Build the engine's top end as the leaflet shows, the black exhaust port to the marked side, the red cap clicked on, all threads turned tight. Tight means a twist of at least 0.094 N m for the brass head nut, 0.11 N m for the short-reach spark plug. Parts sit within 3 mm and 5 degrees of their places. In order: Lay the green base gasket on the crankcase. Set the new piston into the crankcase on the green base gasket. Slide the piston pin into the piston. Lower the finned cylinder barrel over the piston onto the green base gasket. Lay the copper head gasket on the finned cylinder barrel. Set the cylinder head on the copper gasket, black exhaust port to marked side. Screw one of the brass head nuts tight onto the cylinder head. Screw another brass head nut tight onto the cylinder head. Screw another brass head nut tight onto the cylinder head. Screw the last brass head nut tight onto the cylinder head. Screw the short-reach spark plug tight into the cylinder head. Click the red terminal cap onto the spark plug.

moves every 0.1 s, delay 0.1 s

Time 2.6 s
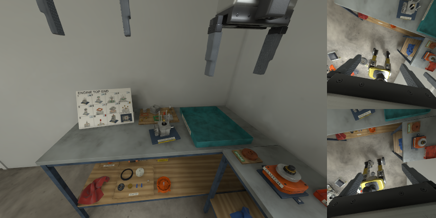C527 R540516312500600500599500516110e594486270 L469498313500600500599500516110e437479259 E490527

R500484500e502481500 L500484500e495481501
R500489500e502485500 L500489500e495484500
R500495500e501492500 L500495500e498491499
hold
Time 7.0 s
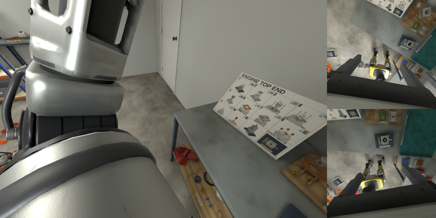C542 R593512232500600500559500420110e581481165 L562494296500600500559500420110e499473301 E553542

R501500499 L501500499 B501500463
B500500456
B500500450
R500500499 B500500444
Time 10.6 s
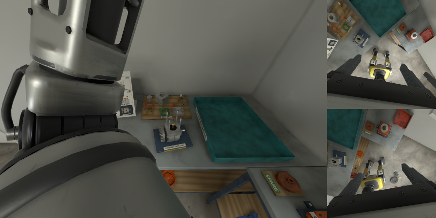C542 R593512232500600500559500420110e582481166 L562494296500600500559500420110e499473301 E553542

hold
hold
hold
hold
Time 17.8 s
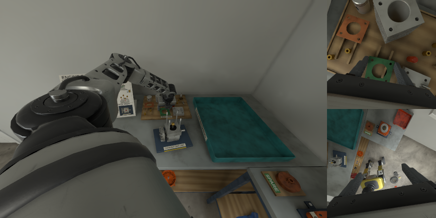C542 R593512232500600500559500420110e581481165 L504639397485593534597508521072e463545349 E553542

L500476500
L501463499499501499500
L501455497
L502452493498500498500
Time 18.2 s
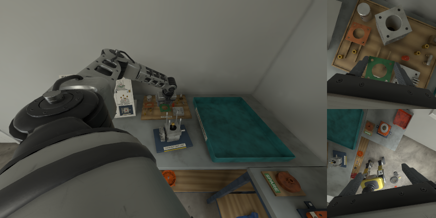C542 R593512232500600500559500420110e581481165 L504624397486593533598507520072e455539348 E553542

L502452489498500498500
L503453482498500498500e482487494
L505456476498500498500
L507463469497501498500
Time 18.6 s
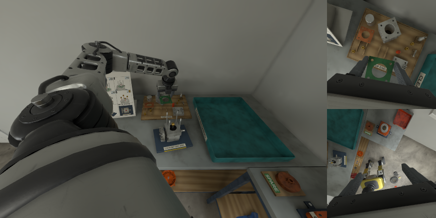C542 R593512232500600500559500420110e581481165 L505606390489594531598504520072e448536346 E553542

L507470462497501499500
L508477456498500499500
L509485453498500498500
L509490451498500498500
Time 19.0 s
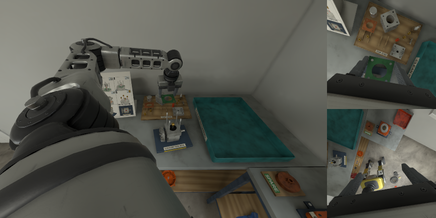C542 R593512232500600500559500420110e581481165 L509592370493596528598502518072e442534344 E553542

L509493451498500499500
L509497454497500499500
L508501460
L505505472498500499500e506497502
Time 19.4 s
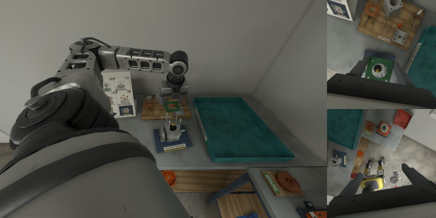C542 R593512232500600500559500420110e581481165 L512590352494596526598501518072e443533344 E553542

L503508484e504496501
L502506493499501499500
L501502498
hold
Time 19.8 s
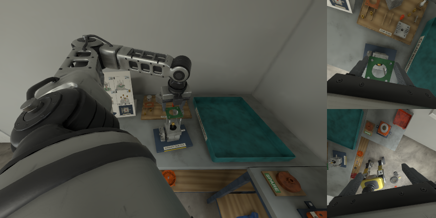C542 R593511232500600500559500420110e581481165 L513592346496597524598500517072e445532345 E553542

hold
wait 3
L501505499500498500500
L501510498
L501512499500499500500
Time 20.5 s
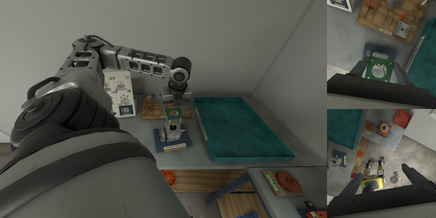C542 R593512232500600500559500420110e581481165 L513594346495597524598500519072e445532345 E553542

L500511500
L500514500
L500519500
L500525500
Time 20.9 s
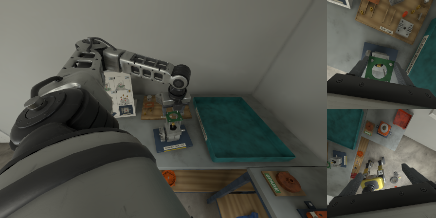C542 R593512232500600500559500420110e581481165 L513600346495597524598500520072e446533345 E553542

L500528500
L500529500
L500527500
L499521500
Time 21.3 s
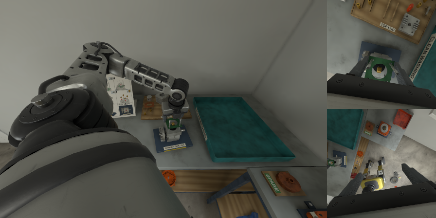C542 R593512232500600500559500420110e581481165 L513612346495597524598500520072e449535346 E553542

L499514500
L500507500
hold
hold
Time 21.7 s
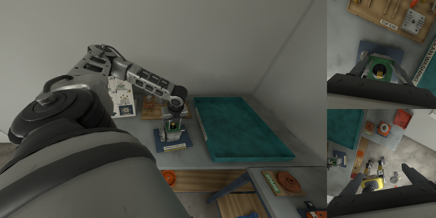C542 R593512232500600500559500420110e581481165 L513617345495597524598500519072e450537347 E553542

L500499500500500500511
hold
L500500500
hold
L500498500
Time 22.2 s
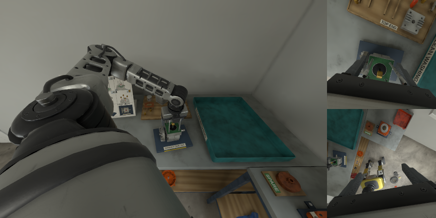C542 R593512232500600500559500420110e581481165 L513617346495597524598500519083e450537347 E553542

L500489500
L499479503500501500500
L494474515501505500500
L487475528501509500500
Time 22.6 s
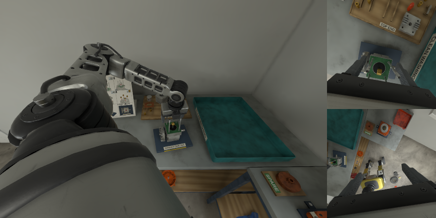C542 R593512232500600500559500420110e581481165 L513611347496597524598500518083e448536346 E553542

L482483539501509499500
L479492544501508500471
L478498546501506500500
L479501547502505500500
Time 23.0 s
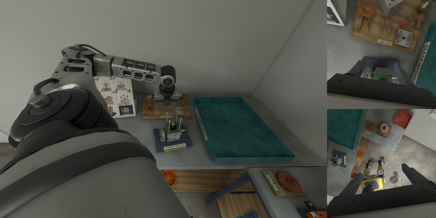C542 R593512232500600500559500420110e581481165 L505604364500597526600499505059e436537341 E553542

L478503546502505500500
L478505545501506500500
L479505546501506500500
L479504546502506500500
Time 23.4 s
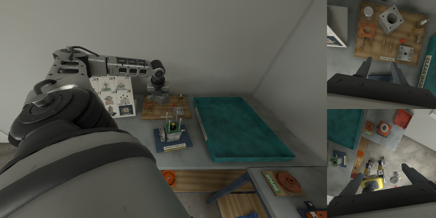C542 R593512232500600500559500420110e581481165 L496606385502596527600499497054e431538338 E553542

L479504546502506501500
L479505546502506501500
L479508545502506500500e512497508
L479511545502506500500e518496510
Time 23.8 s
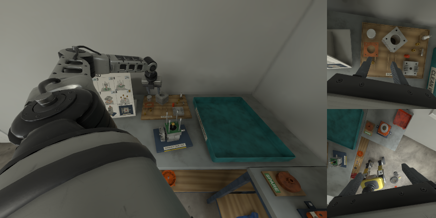C542 R593512232500600500559500420110e581481165 L485609408505596529599499487054e435538341 E553542

Re501499499 L480515543502507500500e525499512
L481520540502507500500
L485525533502505500500
L489529524502504501500
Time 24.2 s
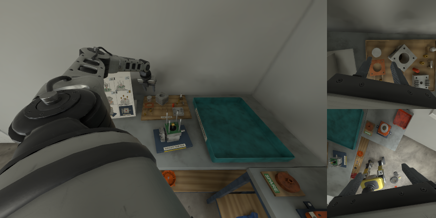C542 R593513232500600500559500420110e581481165 L478617424508595531598499479054e444539345 E553542

L495526513
L498519505
L500510501
hold
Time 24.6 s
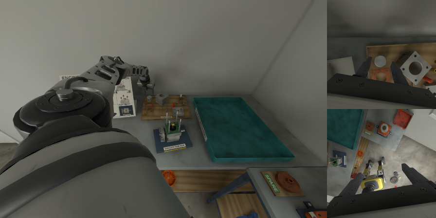C542 R593513232500600500559500420110e581481165 L475627429508595532597500476054e455546347 E553542

hold
L499500500
hold
hold
hold
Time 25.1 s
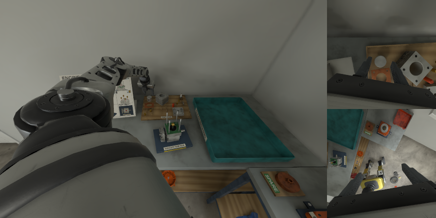C542 R593513232500600500559500420110e581481165 L475627429508594532597500476054e455547347 E553542

L500507499
L499514499
L499516499
L500515500
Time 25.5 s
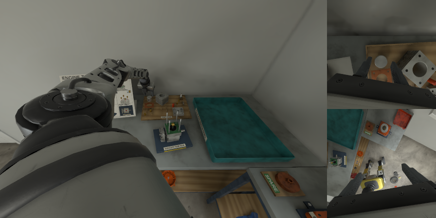C542 R593513232500600500559500420110e581481165 L475631429508595532597500476054e456549347 E553542

L500512500
L500509500
hold
hold
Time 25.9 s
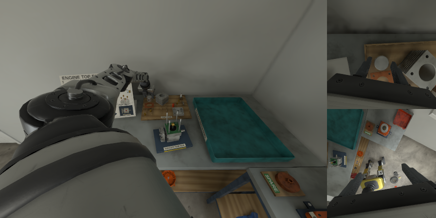C542 R593513232500600500559500420110e581481165 L475636429508595532597500476054e459553347 E553542

L500500500
L500500500500500500480
hold
hold
hold
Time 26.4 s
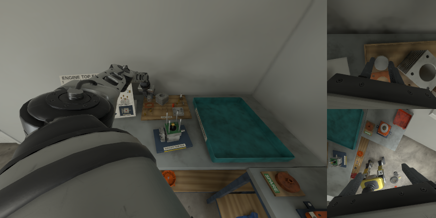C542 R593513232500600500559500420110e581481165 L475636429508595532597500476039e460553347 E553542

hold
L500500500500500500494
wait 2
L500488500499502500500
L501475498499505500500
L504463492498511501500
L507456484498517501500
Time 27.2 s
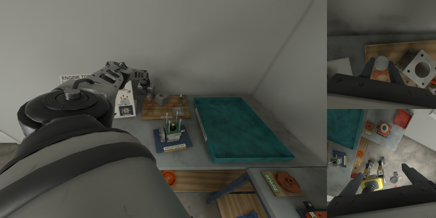C542 R593513232500600500559500420110e581481165 L475630428509595531596500472039e456549347 E553542

L512457475498518501500
L515462468498517501500
L518467463498516500500
L519471459498515500500
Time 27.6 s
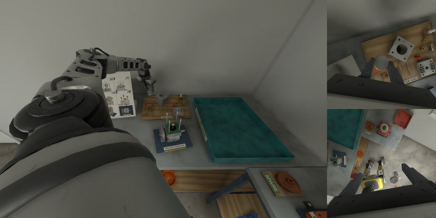C542 R593513232500600500559500420110e581481165 L481610416514596525584501446039e437538341 E553542

L521475457499514500500
L522479455499513500500e479503487
L522481454499513500500e483505488
L522482454499513499500e486505490
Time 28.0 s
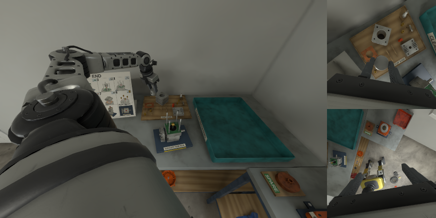C542 R594512232500600500559500420110e581481165 L490599397519596520571501430039e427538335 E553542

Re499500501 L522482454499514499500e490504492
L522483453499515499500
L523483453499514499500
L522483453499513499500
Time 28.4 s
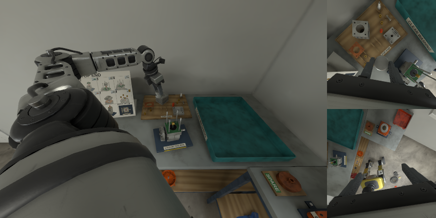C542 R593511232500600500559500420110e581481165 L499590377524596516555500416039e422539332 E553542

L522484453499512499500
L522486452499512499500
L523489452500514499500
L523495453500516498500
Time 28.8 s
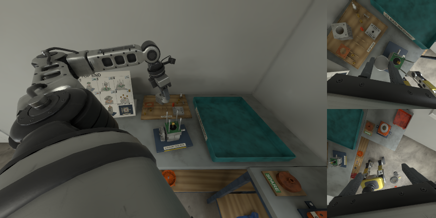C542 R593511232500600500559500420110e581481165 L507584358527596512541500409039e423538332 E553542

L519509460500515498500
L514522470500511498500
L507530483500506499500
L502531494
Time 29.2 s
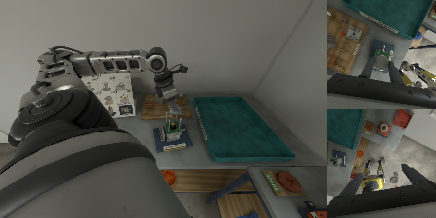C542 R593511232500600500559500420110e581481165 L515588341531595507521500402039e425537335 E553542

L500526500
L500519501
L500510500
L500503500
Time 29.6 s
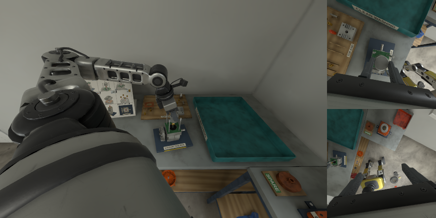C542 R593511232500600500559500420110e581481165 L515600339532595506519500402039e426538335 E553542

hold
hold
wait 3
L499504500500499500500
L498508500500498500500
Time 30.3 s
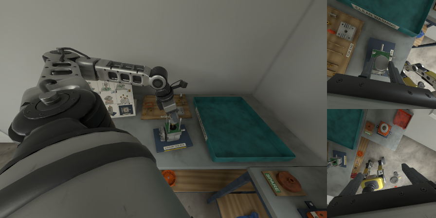C542 R593511232500600500559500420110e581481165 L516600339532595506519500402039e427538335 E553542

L498510499500498500500
L499509500
L500510500
L500511500
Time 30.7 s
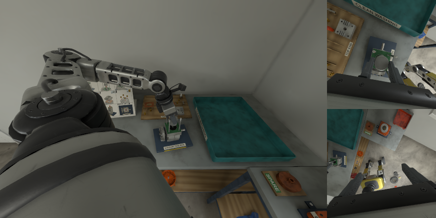C542 R593511232500600500559500420110e581481165 L515604339532595507521500402039e427538336 E553542

L500510500
L499511499
hold
L498509499
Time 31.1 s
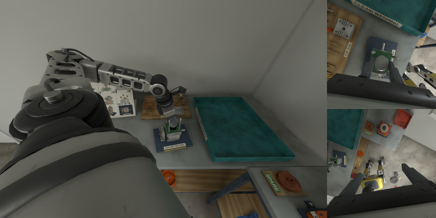C542 R593511232500600500559500420110e581481166 L515607340532595508520501402039e428538337 E553542

hold
hold
L499504500499499500500
L500500500500500500509
hold
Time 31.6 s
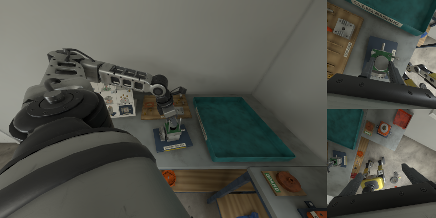C542 R593511232500600500559500420110e581481166 L515607340531595507520501402039e428538337 E553542

hold
L500499500500500502500
L500499500499500504500
L500499500499500504500
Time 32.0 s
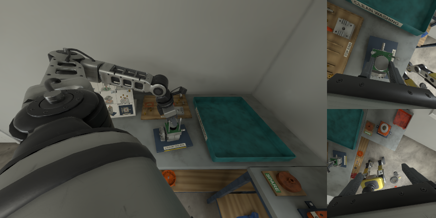C542 R593511232500600500559500420110e581481165 L515607339530595508520502402040e429538337 E553542

L500500500499500505500
L500502500499500505500
L499503500499500504500
L499503500500500503500
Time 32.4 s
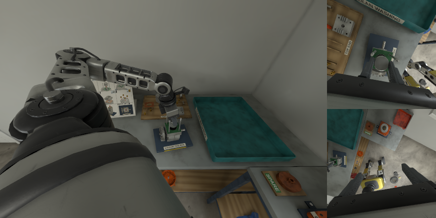C542 R593511232500600500559500420110e581481165 L515607339523597506520501402040e432538339 E553542

L500504500500500502500
L500503500
L500502500
L500501500500500500500
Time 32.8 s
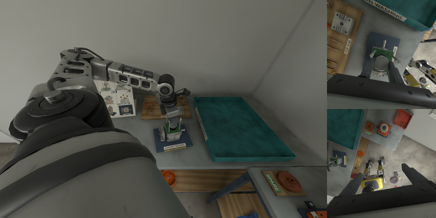C542 R593511232500600500559500420110e581481165 L515609339520598506520502402040e434538340 E553542

hold
hold
L500501500500500501511
hold
L500501500500500500500
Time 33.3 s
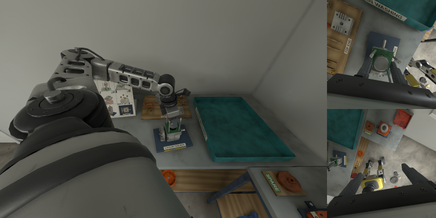C542 R593511232500600500559500420110e581481165 L515609339519598506520502402051e435538340 E553542

hold
L500494500
L500483500
L500470500500496500500
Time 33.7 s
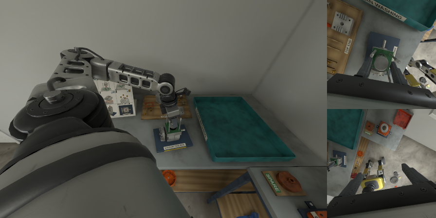C542 R593511232500600500559500420110e581481165 L515607340519598506520502402051e434538340 E553542

L500458501501490501500
L501451505502485501500
L503450510503480501500
L506457521504475500500
